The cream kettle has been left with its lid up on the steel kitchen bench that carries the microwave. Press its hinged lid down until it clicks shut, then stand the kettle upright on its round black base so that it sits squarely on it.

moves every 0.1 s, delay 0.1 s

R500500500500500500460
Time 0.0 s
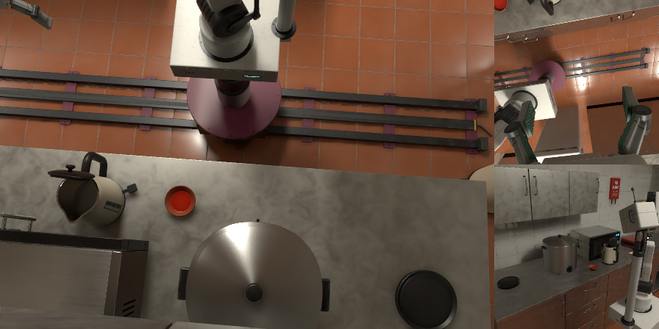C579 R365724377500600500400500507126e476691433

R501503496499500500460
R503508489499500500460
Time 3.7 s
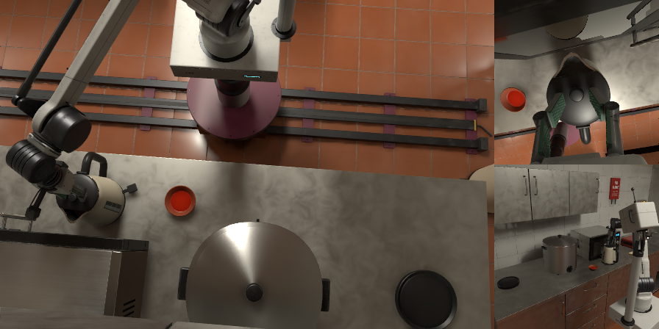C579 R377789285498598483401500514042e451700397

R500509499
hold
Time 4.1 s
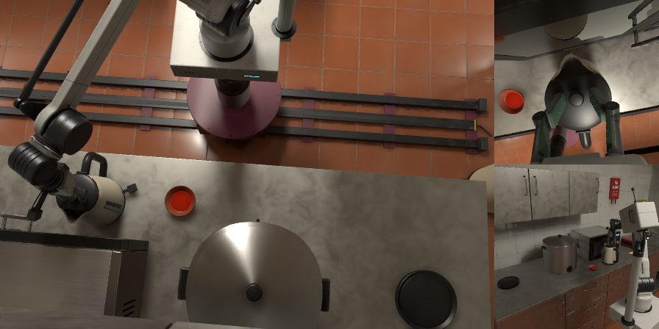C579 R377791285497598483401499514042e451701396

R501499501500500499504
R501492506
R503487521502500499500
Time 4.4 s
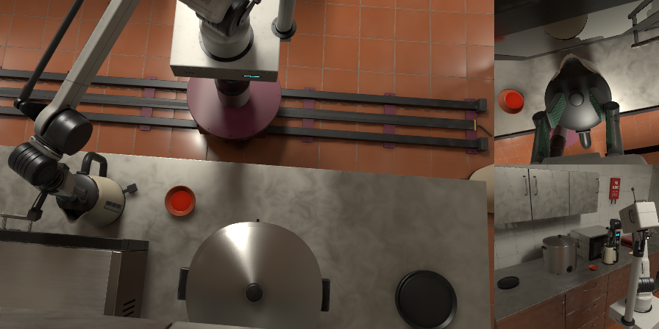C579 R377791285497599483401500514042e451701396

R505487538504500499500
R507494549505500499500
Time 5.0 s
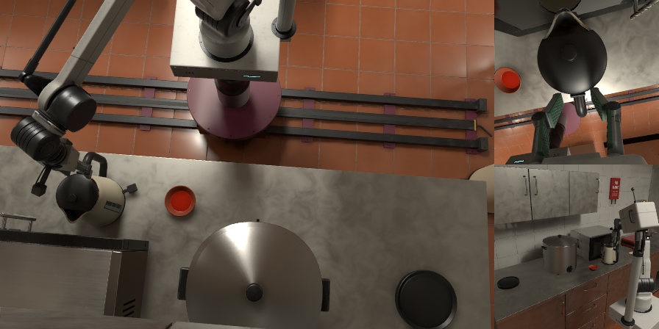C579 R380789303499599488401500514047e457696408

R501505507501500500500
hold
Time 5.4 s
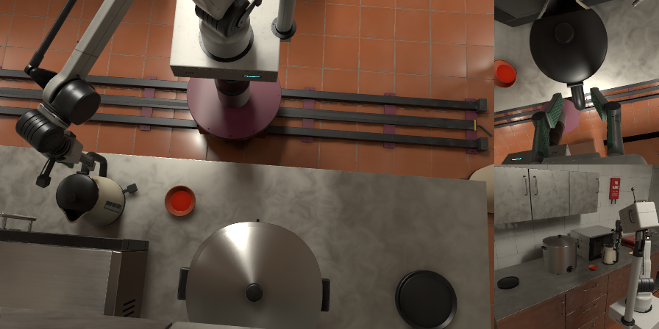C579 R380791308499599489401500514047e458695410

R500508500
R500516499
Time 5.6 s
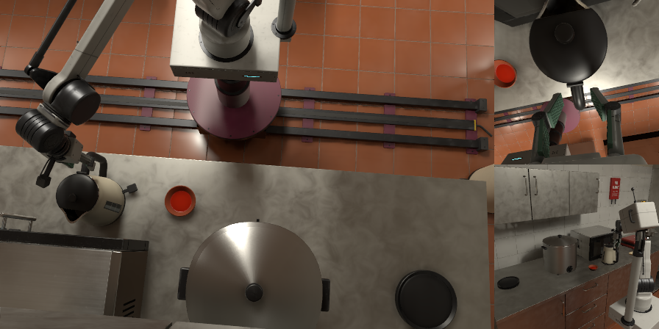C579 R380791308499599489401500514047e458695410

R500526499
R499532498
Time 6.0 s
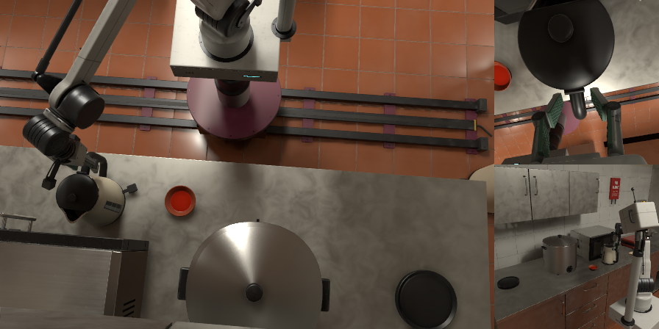C579 R380800307499599489401500514047e456696407

R500520497
R500516497
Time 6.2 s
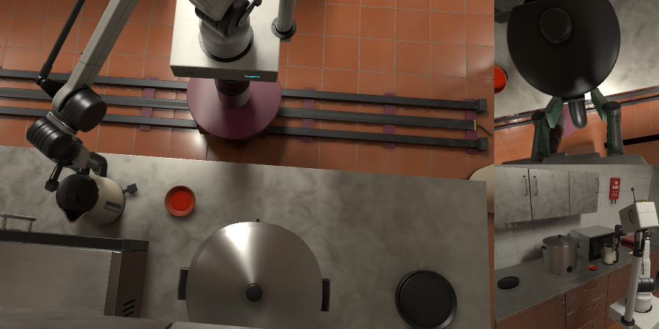C579 R380804307499599489401500514047e455697405

R500510497
R500505498
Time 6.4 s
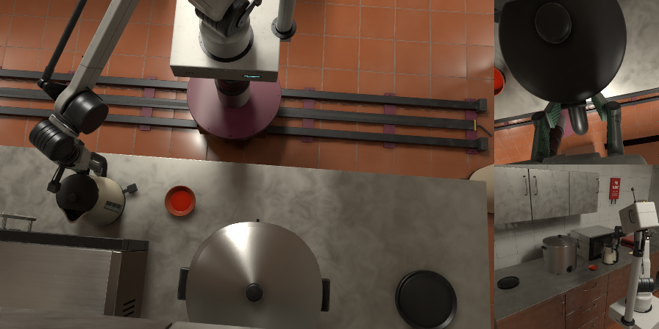C579 R380807306499599489401500514047e454697404

hold
R500500500500500500460
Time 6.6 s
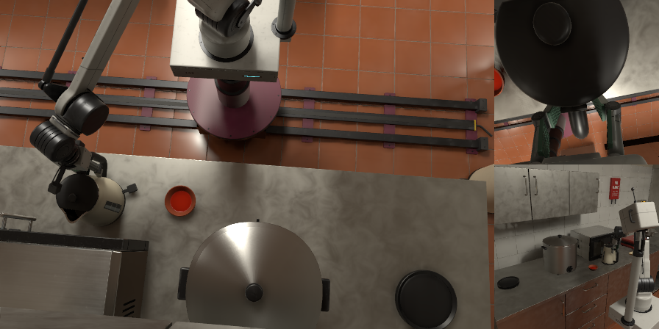C579 R380807306499599489401500514047e453698403

R500500500500500500460
R500500500500500500460
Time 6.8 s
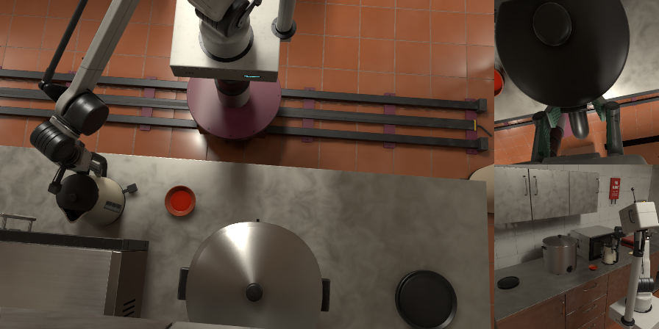C579 R380807306499599489401500514039e453698403

R500500500500500500467
hold
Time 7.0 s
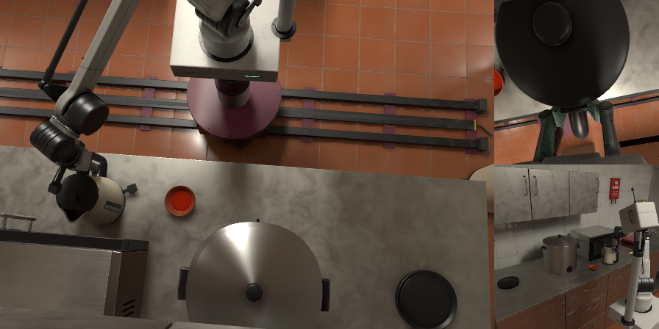C579 R380807306499599489401500514013e453698403

hold
hold
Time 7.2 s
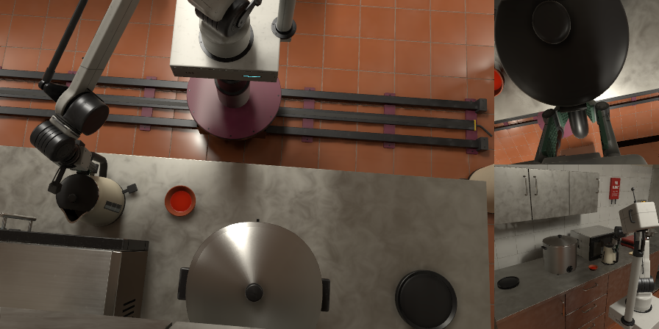C579 R380807306499599490401500514005e453698403

hold
hold
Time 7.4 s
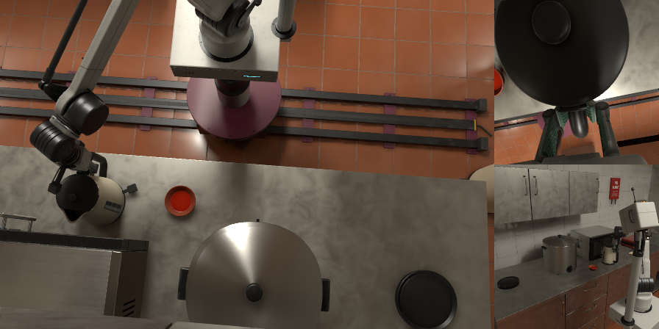C579 R380807306499599490401500514004e453698403

hold
R500495499
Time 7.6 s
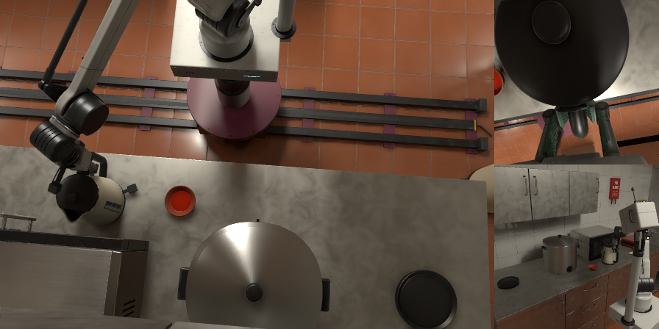C579 R380807306499599490401500514004e453698403

R500489499
R500479500
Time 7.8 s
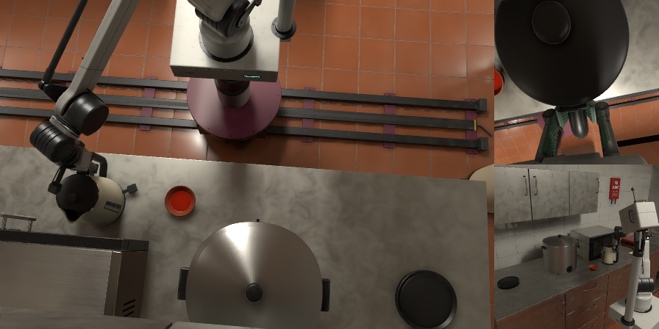C579 R380807306499600490401500514004e453698403

R501470501
R503460504
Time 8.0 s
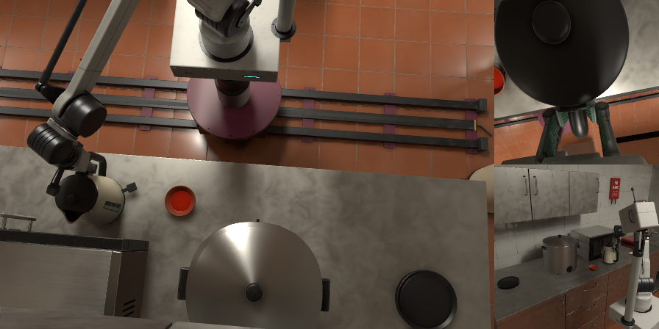C579 R380804306499600492401500514004e453698403

R507452510
R516457521
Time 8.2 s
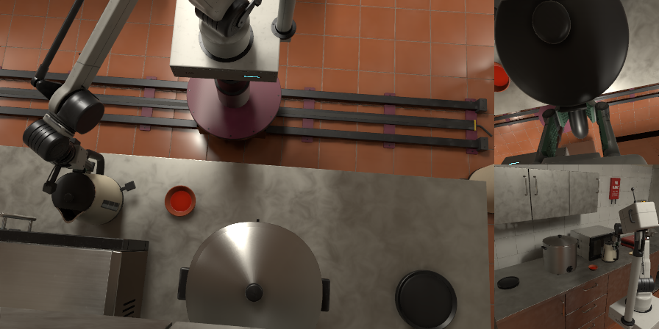C579 R380798306499600492401500514004e455697405

R526467532
R534480540
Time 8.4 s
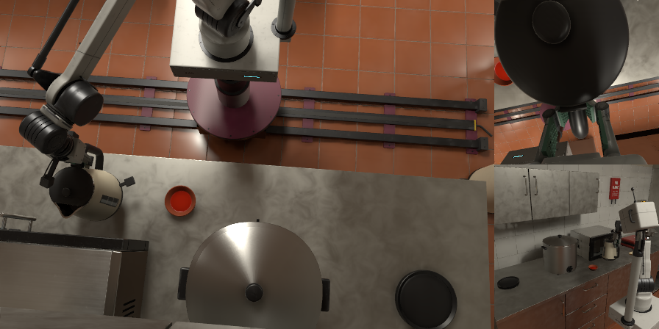C579 R383791310499600491401500514004e458695410

R535488542
R533492539
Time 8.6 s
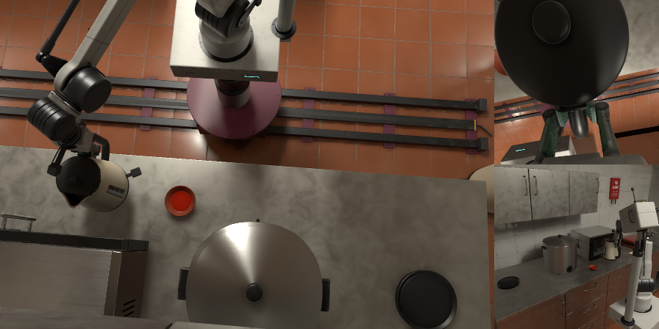C579 R389788317499600492401500514004e464693417

R528493533
R521494525
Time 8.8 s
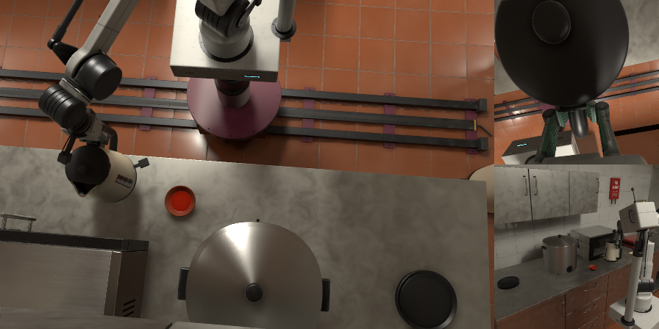C579 R394788324499600492401500514004e469692424

R515495517
R508495510
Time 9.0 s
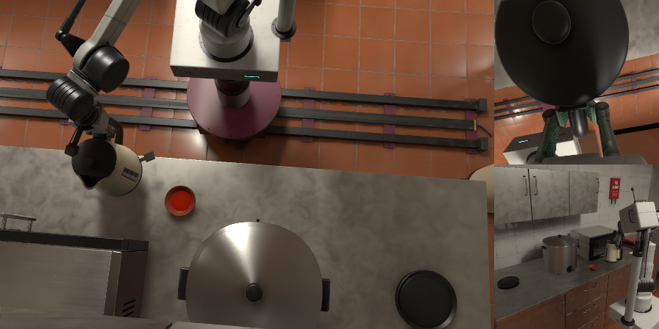C579 R398787328499600492401500514004e473691428

hold
hold
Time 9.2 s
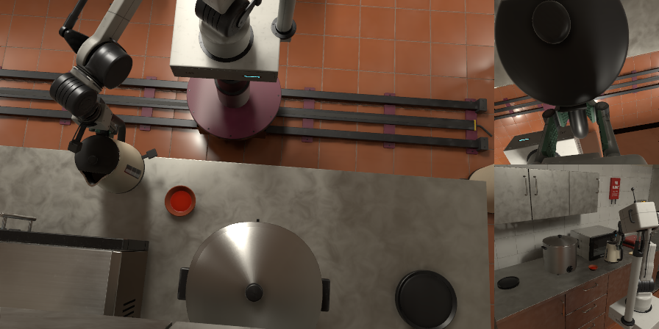C579 R399787329499600492401500514004e475691431

hold
R501496501496500501500
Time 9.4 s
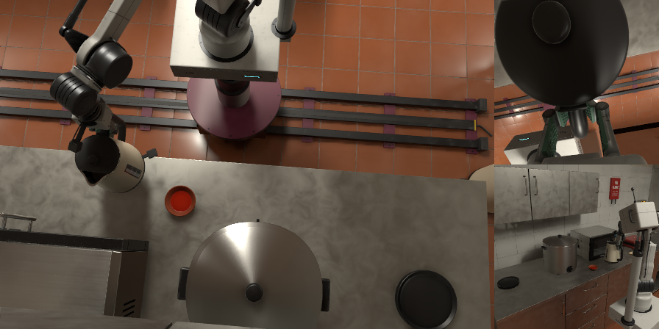C579 R399787329499600492401500514004e475691431

B500504500
B500510500
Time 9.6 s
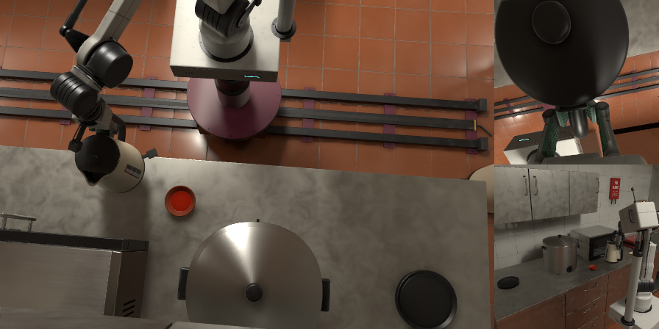C579 R399787329499600491401500514004e475691431

R501495500496500500500 B500518500
B500525500
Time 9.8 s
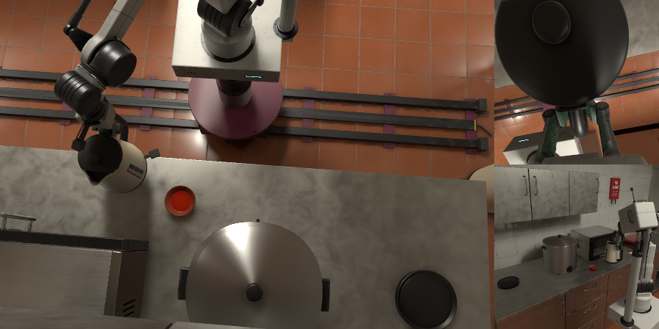C579 R402787329499600491401500514004e478691432

B501532500
B501539500
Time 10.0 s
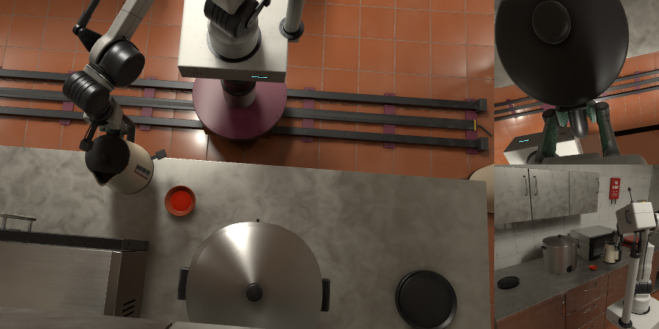C579 R408787329499599490401500514004e483691431

B500545500
R501495501497500501500 B500550499
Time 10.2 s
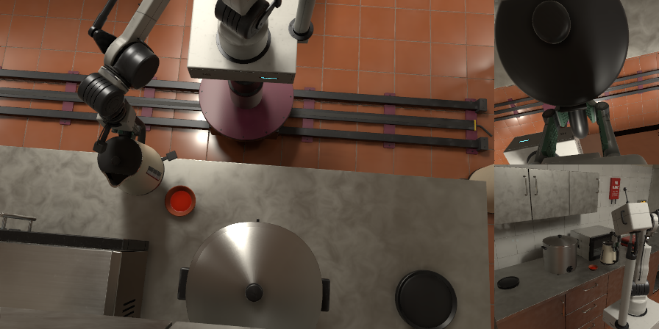C579 R417787328499600490401500514004e491691430

B501555499
B501559500
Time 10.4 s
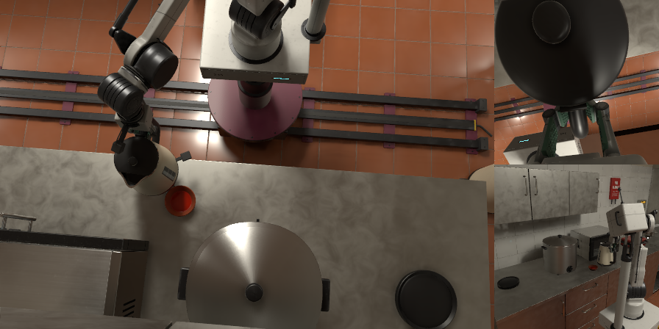C579 R428787327499599490401500514004e502691430

B500563500
B501566500
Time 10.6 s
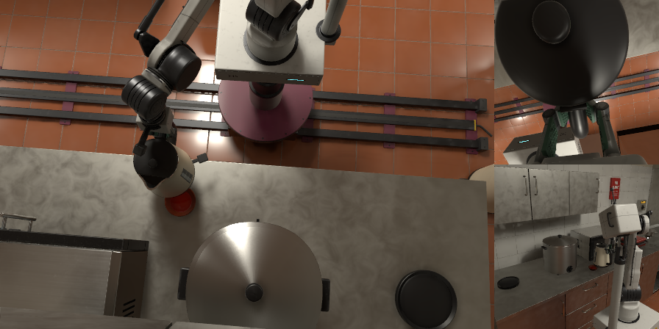C579 R442787326499599490401500514004e515691429

R501496500 B501568499
B500570499
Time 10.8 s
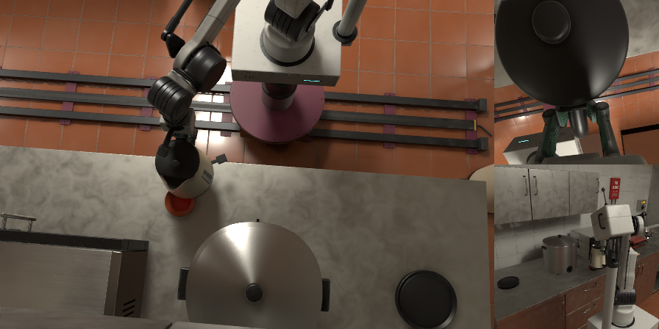C579 R456787325498599490401500514004e529691427

B501571500
B501571500
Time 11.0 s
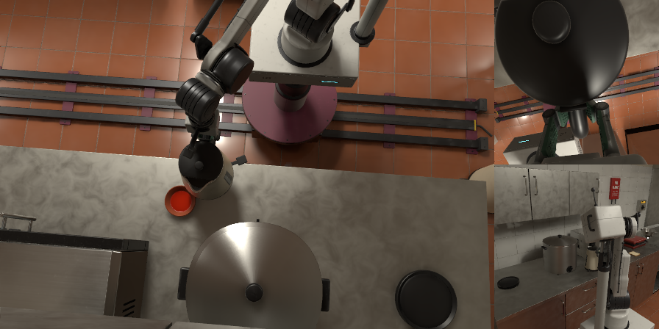C579 R472787324499599490401500514004e545691426

B500570500
B500568499
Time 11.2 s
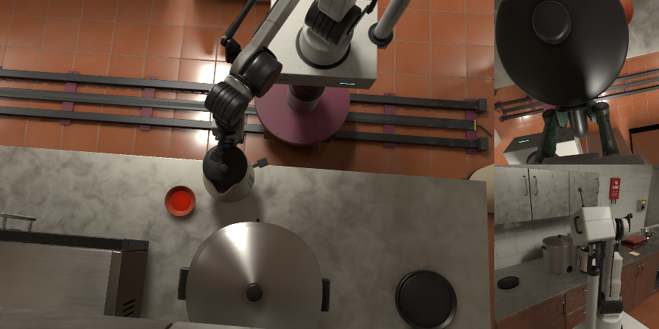C579 R488788322499599490401500514004e561691425

B501566499
B501563500
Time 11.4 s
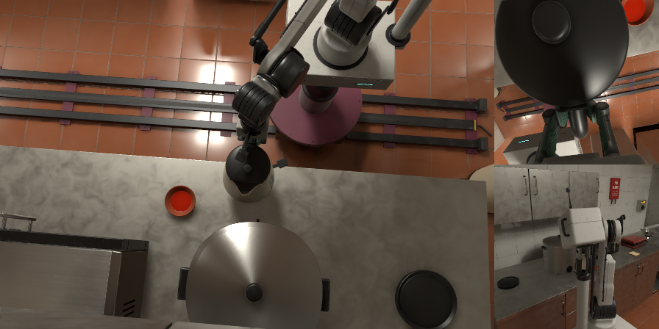C579 R502787322498599490401500514004e576691424

B500559500
B500555500
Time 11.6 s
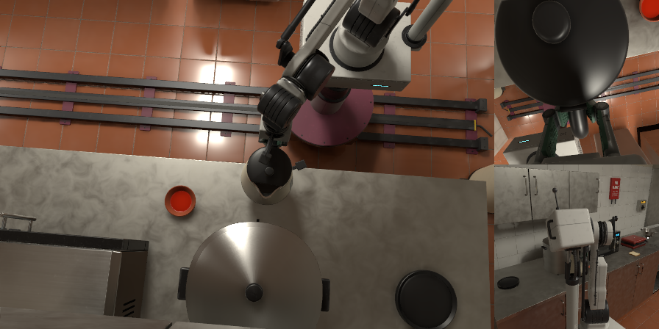C579 R516787320498599490401500514004e590691423

B501550499
B501545499
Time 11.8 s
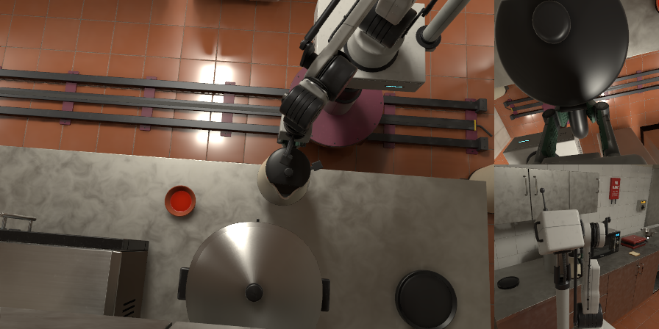C579 R528787320498599490401500514004e602691422

B500539500
B500532500
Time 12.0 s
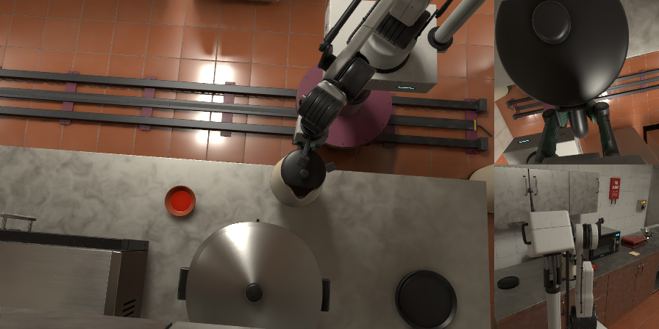C579 R537787319498599490401500515004e612691421

B500525500
B500518500
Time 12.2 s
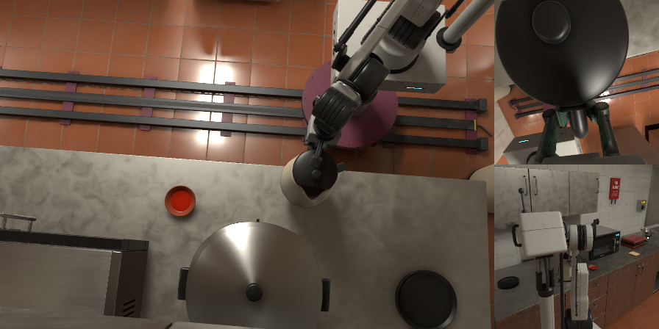C579 R544787318498599490401500515004e620691420

B500511500
hold
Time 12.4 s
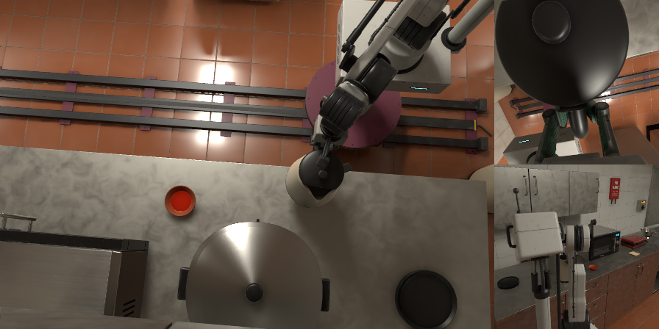C579 R547787318498599490401500515004e624691420

hold
hold
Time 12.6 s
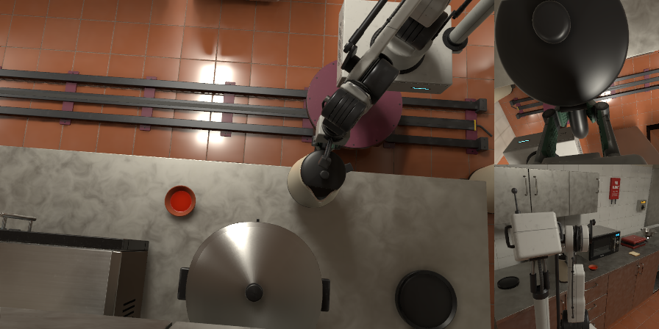C579 R548787318498599490401500515004e625691420

hold
R501495500
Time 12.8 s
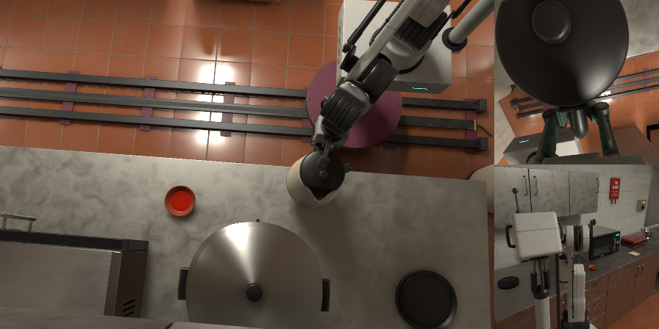C579 R547787318498599490401500515004e625691420

R505496496
R511496490
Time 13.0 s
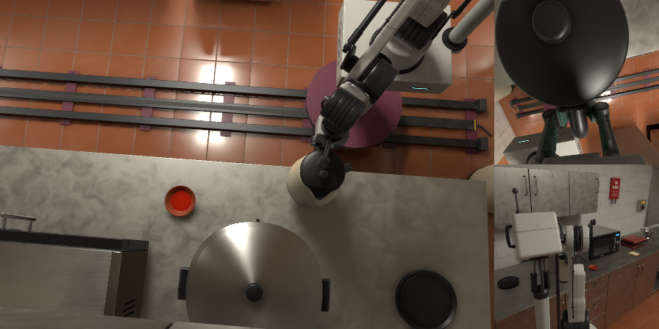C579 R548787318498599490401500515004e625691420

R520496481
R527495472
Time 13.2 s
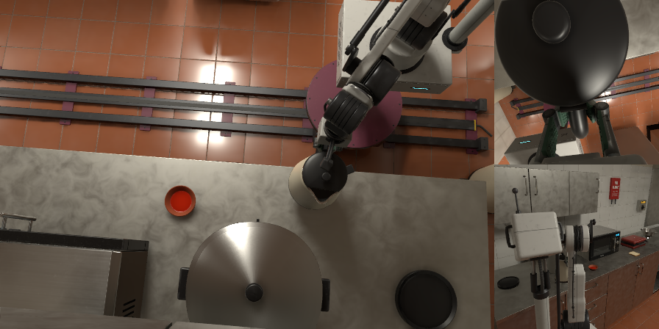C579 R550788316498599490401500515004e625691420

R535495464
R541495458
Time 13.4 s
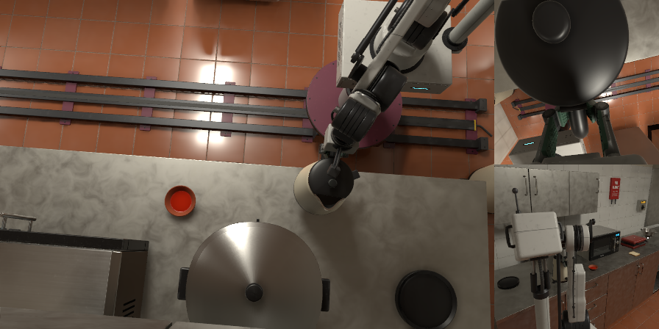C579 R554787311498600490401499515004e624691419

R545495455
R547495453
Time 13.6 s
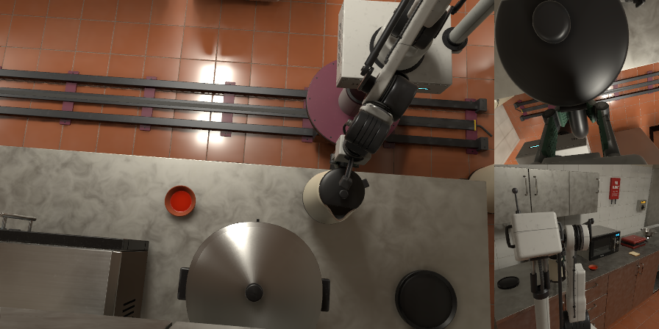C579 R561787304498600490401499515004e623691417

R547495452
R547495452
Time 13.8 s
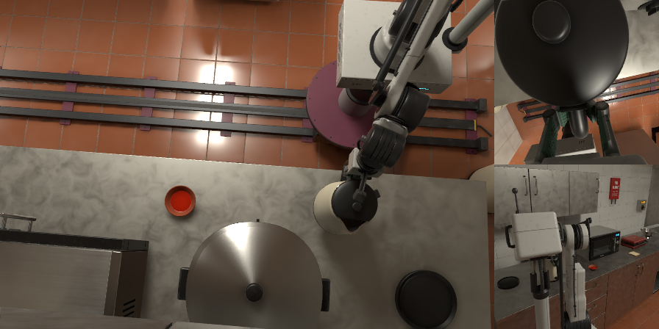C579 R569787296498600490401499515004e622691414

R547495452
R547495452496500500500
